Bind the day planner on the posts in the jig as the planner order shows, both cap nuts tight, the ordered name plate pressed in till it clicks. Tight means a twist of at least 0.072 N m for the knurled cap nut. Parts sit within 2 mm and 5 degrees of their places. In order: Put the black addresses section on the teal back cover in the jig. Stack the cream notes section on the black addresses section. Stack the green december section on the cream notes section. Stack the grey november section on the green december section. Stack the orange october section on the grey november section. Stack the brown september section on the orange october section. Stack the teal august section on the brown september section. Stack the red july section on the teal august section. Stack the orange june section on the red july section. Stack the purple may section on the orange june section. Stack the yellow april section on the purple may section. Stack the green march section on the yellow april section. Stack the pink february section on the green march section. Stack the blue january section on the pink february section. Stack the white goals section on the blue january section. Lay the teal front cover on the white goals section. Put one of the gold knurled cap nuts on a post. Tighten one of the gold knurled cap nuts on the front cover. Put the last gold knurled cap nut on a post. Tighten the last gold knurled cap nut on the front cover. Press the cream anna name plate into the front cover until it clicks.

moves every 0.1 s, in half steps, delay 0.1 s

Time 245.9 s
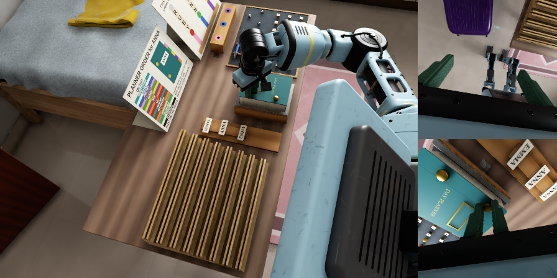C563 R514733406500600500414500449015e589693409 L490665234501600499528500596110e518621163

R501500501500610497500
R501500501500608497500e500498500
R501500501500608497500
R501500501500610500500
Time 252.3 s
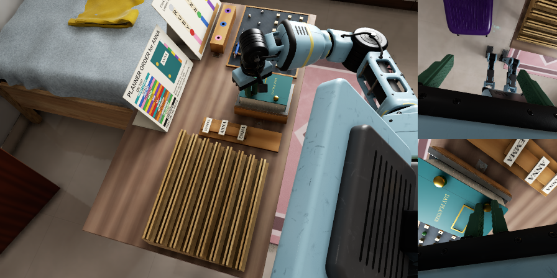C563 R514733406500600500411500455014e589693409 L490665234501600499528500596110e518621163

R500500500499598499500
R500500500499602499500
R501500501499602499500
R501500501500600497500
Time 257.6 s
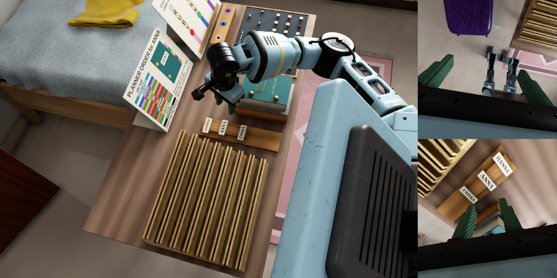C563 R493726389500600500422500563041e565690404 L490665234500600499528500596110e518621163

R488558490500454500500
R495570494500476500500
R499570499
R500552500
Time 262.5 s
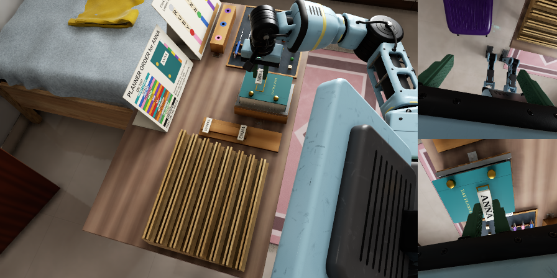C563 R522722415500600500404500528019e596684410 L490665234501600499528500596110e518621163

hold
hold
R500500500501500501500
hold
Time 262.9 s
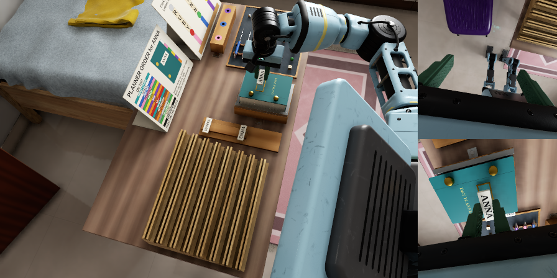C563 R523725416500600500404500528019e597684410 L490665234501600499528500596110e518621163

hold
R501508499
R503514500
R501524501499498499500
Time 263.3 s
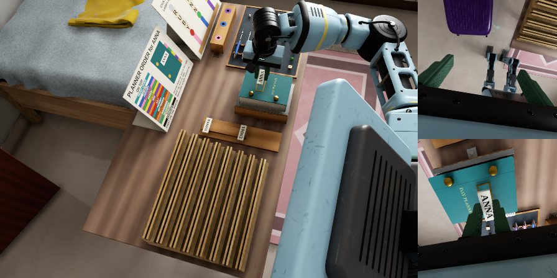C563 R523725416500600501404500528019e598684410 L490665234501600499528500596110e518621163

R500530500
R500530500
R501524501
R500518500
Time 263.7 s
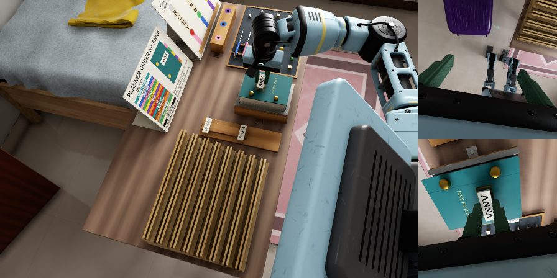C563 R523731416501600500404501527019e598685410 L490665234501600499528500596110e518621163

R500514500
R500520500
R501526499
R503530500
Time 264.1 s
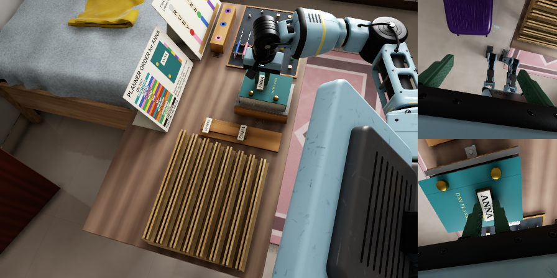C563 R523732416500600500404500527019e599685410 L490665233500600500528500596110e518621163

R503532500
hold
hold
R503522500
R503514500
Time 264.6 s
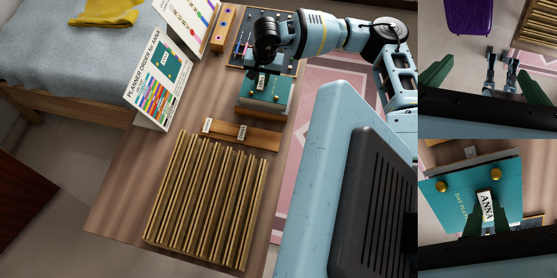C563 R523733416499600501404499527019e599685410 L490665233500600500528500596110e518621163

R503504500
R503498500
R503496500
hold
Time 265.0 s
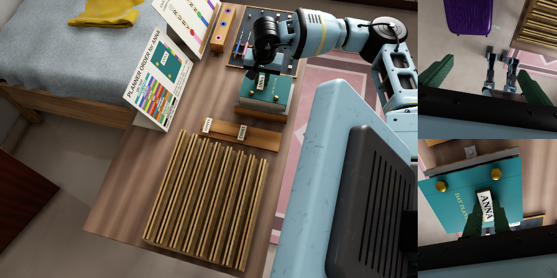C563 R523733416500600500404500527019e599685410 L490665234501600499528500596110e518621163

hold
R501498501
R501500501499500499510
R501500501499500499509
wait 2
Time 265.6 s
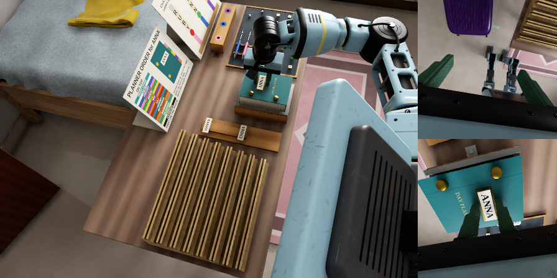C563 R523733416500600500404500527028e599685410 L490665234500600499528500596110e518621163

R499498499
R500490497
R501476499500500500532
R511454498
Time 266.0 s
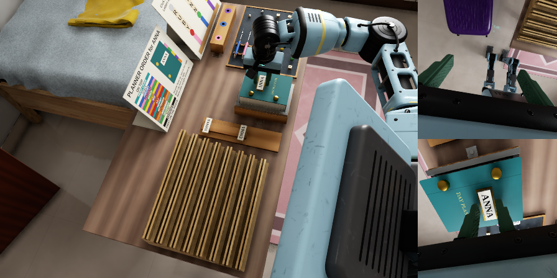C563 R523731416500600500404500527028e599685410 L490665234501600499528500596110e518621163

R521432494
R531416490
R540414490
R534430490
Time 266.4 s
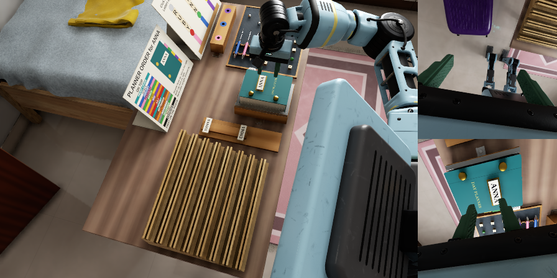C563 R528716414500600500404500527046e601682410 L490665234501600499528500596110e518621163

R524454494
R511480498
R503494500
hold
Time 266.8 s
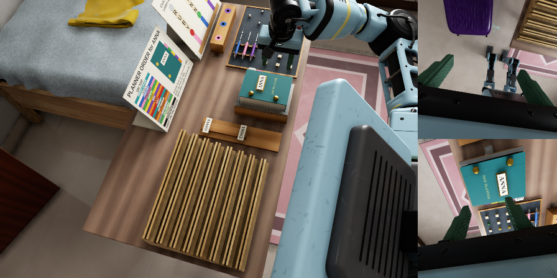C563 R533708413500600500404500527060e604680410 L490665234501600499528500596110e518621163

hold
hold
hold
hold
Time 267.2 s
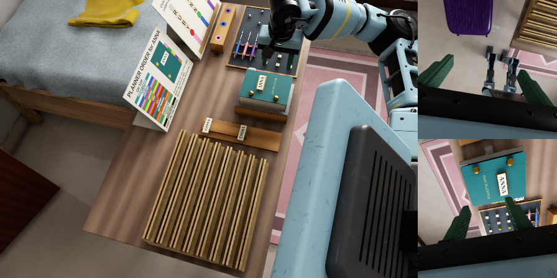C563 R533708413500600500404500527060e604680410 L490665234501600499528500596110e518621163

hold
hold
hold
hold
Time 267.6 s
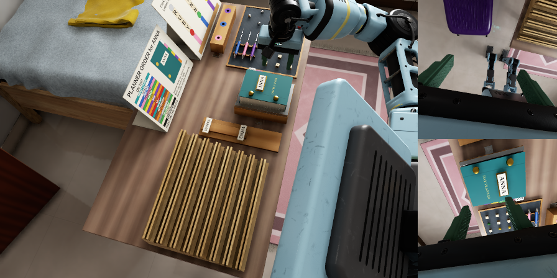C563 R533708413500600500404500527060e604680410 L490665234501600499528500596110e518621163

done
